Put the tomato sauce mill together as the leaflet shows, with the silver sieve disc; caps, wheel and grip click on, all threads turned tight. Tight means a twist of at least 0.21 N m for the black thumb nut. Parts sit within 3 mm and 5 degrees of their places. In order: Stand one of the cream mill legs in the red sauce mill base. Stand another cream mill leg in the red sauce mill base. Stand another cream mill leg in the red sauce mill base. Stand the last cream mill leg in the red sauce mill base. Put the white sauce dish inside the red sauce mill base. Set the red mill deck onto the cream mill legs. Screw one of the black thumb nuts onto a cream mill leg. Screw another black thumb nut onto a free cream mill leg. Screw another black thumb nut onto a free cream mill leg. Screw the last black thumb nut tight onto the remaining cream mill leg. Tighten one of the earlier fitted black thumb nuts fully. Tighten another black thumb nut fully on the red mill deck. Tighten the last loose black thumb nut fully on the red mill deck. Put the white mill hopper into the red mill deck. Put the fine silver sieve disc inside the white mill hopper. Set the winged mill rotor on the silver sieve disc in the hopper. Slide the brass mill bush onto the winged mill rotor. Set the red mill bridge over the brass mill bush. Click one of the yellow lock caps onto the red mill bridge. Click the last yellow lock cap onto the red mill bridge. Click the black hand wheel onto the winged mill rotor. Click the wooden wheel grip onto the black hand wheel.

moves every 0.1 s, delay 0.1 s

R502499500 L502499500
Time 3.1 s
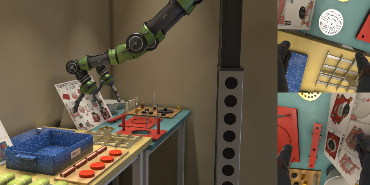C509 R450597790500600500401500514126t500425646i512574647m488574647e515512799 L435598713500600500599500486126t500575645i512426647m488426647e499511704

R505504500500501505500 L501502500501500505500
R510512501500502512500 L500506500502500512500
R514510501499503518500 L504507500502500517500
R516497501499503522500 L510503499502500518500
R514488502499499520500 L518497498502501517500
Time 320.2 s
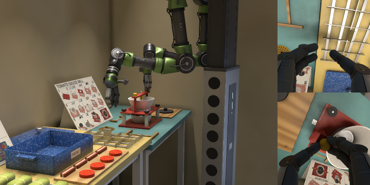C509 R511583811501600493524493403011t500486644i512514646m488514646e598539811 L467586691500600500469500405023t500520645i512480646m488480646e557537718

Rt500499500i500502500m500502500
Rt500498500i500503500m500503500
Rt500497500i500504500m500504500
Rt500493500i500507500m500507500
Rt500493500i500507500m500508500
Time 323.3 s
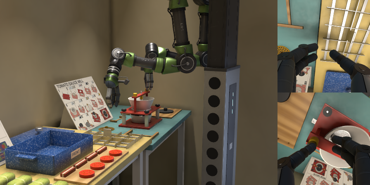C509 R512580804498600504523504403031t500476644i512524646m488524647e597539812 L467586690500600500469500405023t500520645i512480646m488480646e557537718

R502505500t500497504
R502501500
R502497500
R501494503
R499493509495500499500
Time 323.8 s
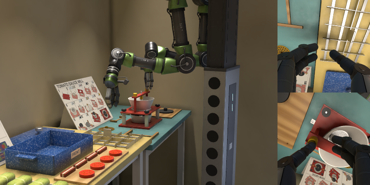C509 R512579804500600501524501403033t500474648i512524646m488524647e597539812 L467586690500600500469500405023t500520645i512480646m488480646e557537718

R498494515494500499500t500499500
R497497519493500499500t500501498
R497503518495500499500
R498508513497500499500
R499512507t500501499
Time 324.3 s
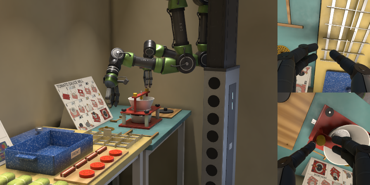C509 R511579810502600494524494403033t500474646i512524646m488524647e597539811 L467585691500600500469500405023t500520645i512480646m488480646e557537718

R501514503
R501512501
R501509500
R501505500
hold
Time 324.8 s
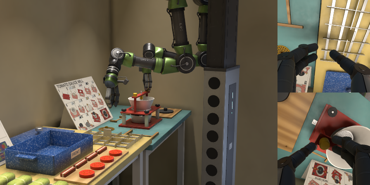C509 R510583811502600494524493403032t500475646i512524646m488524647e598539811 L467585691500600500469500405023t500520645i512480646m488480646e557537718

hold
Rt500505500i500497501m500495500
Ri500496501m500494500
Rt500505500
Rt500505500i500494500m500494500
Rt500505500i500494500m500494500
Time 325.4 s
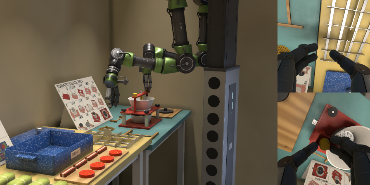C509 R510583811502600494524494403021t500481646i512520647m488518647e598539811 L467586691500600500469500405023t500520645i512480646m488480646e557537718

Rt500505500i500494500m500494500
Rt500505500i500494500m500494500
Rt500500499i500497500m500499500
Rt500504498i500497498m500496498
Rt500507497i500495497m500494497
Rt500510497i500493497m500492497
Rt500509497
R501498500
R501497500
hold
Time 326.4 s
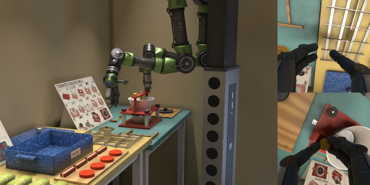C509 R510583811502600494524494403012t500485645i512515647m488514647e598539811 L467586691500600500469500405023t500520645i512480646m488480646e557537718

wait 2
Rt500504499i500496499m500496499
R502497500t500499500i500499500m500499500
Rt500498500i500501500m500501500
Rt500497500i500503500m500503500
Rt500497499i500504499m500504499
Rt500493499i500508499m500509499
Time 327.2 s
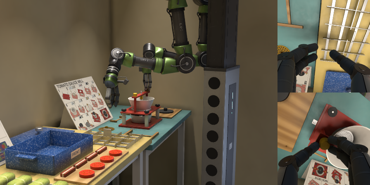C509 R510583811502600494524494403018t500482646i512517647m488516648e598539811 L467586691500600500469500405023t500520645i512480646m488480646e557537718

R501500500t500493500i500506500
Rm500506500
Rm500502500
hold
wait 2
R501494500
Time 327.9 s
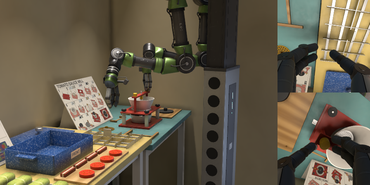C509 R510583811502600494524494403032t500475645i512524647m488524647e598539811 L467586691500600500469500405023t500520645i512480646m488480646e557537718

R501484500
R503477502t500499500i500501500m500501500
R505476506500499500500
R511484514500497500500
R518495525500495500500
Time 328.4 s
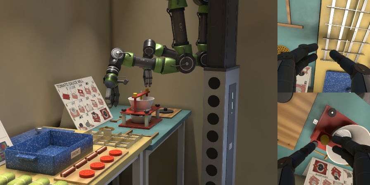C509 R511576812502600494524494403033t500474645i512524647m488525647e597539811 L467586691500600500469500405023t500520645i512480646m488480646e557537718

R526507536500493500500
R532517546500490500500
R536526551500488500500
R538532553500486500500
R537535552500485500500
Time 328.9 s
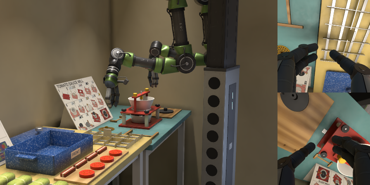C509 R523583830503600493538492408034t500474645i512525647m488525647e613537809 L467585691500600500469500405023t500520645i512480646m488480646e557537718

R536538551501484501500
R535541549501484501500
R534544548501485501500
R531546545501486500500
R528548540501488500500
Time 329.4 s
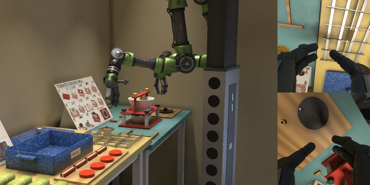C509 R535597848504600494555492417034t500474645i512525647m488525647e619535800 L467585691500600500469500405023t500520645i512480646m488480646e557537718

R522544532501491501500
R515538522501494501500
R509527512501496501500
R505516505
hold
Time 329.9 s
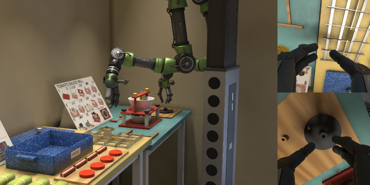C509 R542613859504600494564493423034t500474645i512525647m488525647e615535794 L467586691500600500469500405023t500520645i512480646m488480646e557537718

hold
hold
hold
R500506499
R501513499
R501520499500500499500
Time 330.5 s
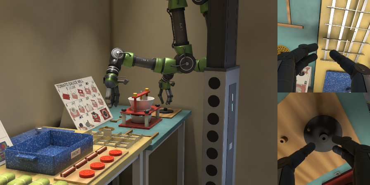C509 R542615859504600495564493424034t500474645i512525647m488525647e614535794 L467586691500600500469500405023t500520645i512480646m488480646e557537718

R501523499t500503500i500497500m500497500
R500522499t500505499i500496499m500496499
R500519500t500503500i500498500m500497500
Rt500505499i500495499m500495499
R501506500t500499500i500501500m500500501
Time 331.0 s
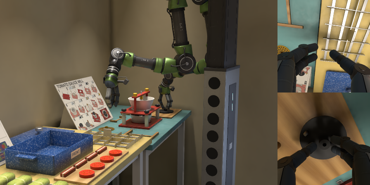C509 R542623859505600495564493424027t500478645i512522647m488522646e613536796 L467585691500600500469500405023t500520645i512480646m488480646e557537718

Ri500501500m500501500
Rt500503500i500497500m500497500
Rt500504501m500495500
hold
Rt500504500i500496500m500495500
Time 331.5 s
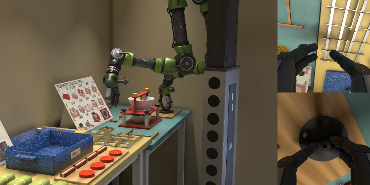C509 R542624859505600495564493424020t500481645i512519646m488518647e612536796 L467586691500600500469500405023t500520645i512480646m488480646e557537718

Rt500505500i500496500m500495500
Rt500501500i500496500m500499500
Ri500499500
R501500499t500508496i500495498m500493497
Rt500517493i500489496m500487495
Rt500522489i500485493m500482492
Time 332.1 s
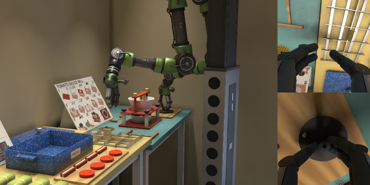C509 R542624859505600495564493424015t500483645i512515646m488516647e612536796 L467586691500600500469500405023t500520645i512480646m488480646e557537718

Rt500520491i500485494m500483493
Rm500483493
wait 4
R500499500
hold
hold
R500489500
R500476499
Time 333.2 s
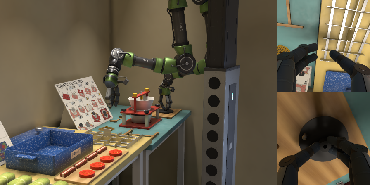C509 R542624859505600495564493424012t500485644i512515646m488515646e612536796 L467586691500600500469500405023t500520645i512480646m488480646e557537718

R499460497500502500500
R498447495500503500500
R494438489500505500500
R491433483500506500500
R486434474500507500500
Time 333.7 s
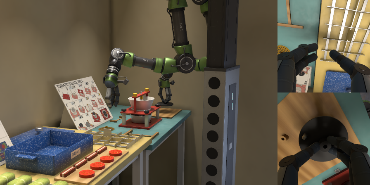C509 R541606857505600495561493421012t500485644i512515646m488515646e618534795 L467586691500600500469500405023t500520645i512480646m488480646e557537718

R481437467500508500500
R477444459499508500500
R474450453499509500500
R471457448499509500500
R468462445500510500500
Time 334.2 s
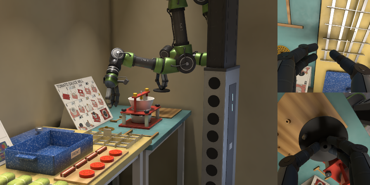C509 R533583842504600495553493415012t500485644i512515646m488515646e620535803 L467585691500600500469500405023t500520645i512480646m488480646e557537718

R466469442500510500500
R465474440499510500500t500518492i500484493
R464479437499509500500
R463483436499509500500
R463488435499508500500
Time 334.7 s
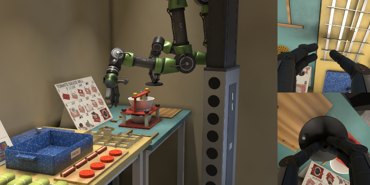C509 R521572821504600494542493409012t500485644i512514646m488515646e609538811 L467585691500600500469500405023t500520645i512480646m488480646e557537718

R464493435499508500500
R465497438499507500500
R468501444500505500500
R475505455500504500500
R483508467
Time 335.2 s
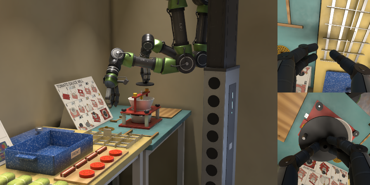C509 R505570794503600494532493405012t500485644i512514646m488515646e586538807 L467586691500600500469500405023t500520645i512480646m488480646e557537718

R491507481
hold
R500501497
hold
hold
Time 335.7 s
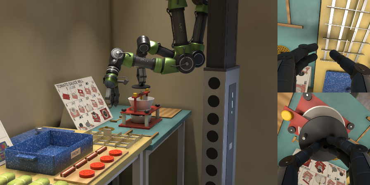C509 R501572788503600494530493405012t500485644i512514646m488515646e582538806 L467586690500600500469500405023t500520645i512480646m488480646e557537718

hold
R502507501498505500500
R503515502497509500500
R504518503497509500500
R503516502
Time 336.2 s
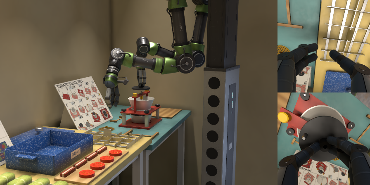C509 R502575788503600492525491404012t500485644i512514646m488515646e583538806 L467586690500600500469500405023t500520645i512480646m488480646e557537718

R503514501
R502513500
R502509500
hold
hold
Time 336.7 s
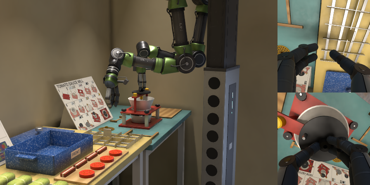C509 R502580788502600491522490403012t500485644i512514646m488515646e584538807 L467586691500600500469500405023t500520645i512480646m488480646e557537718

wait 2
Rt500509497i500492497m500491497
Rt500501500i500499500m500499500
Rt500499500i500501500m500501500
Rt500498500i500503500m500503500
Rt500497500i500504500m500503500
Rt500492500i500509500m500508500
Rt500490500i500509500m500509500
Rt500493500m500507500
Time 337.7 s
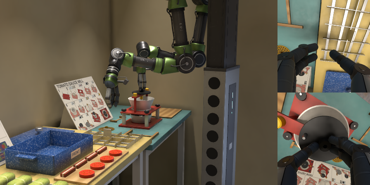C509 R502580788502600491522490403022t500480645i512519646m488520647e584538807 L467586691500600500469500405023t500520645i512480646m488480646e557537718

Ri500503500
Rm500501500
R501499500
R501498500
R501495500
R501490499502501501500
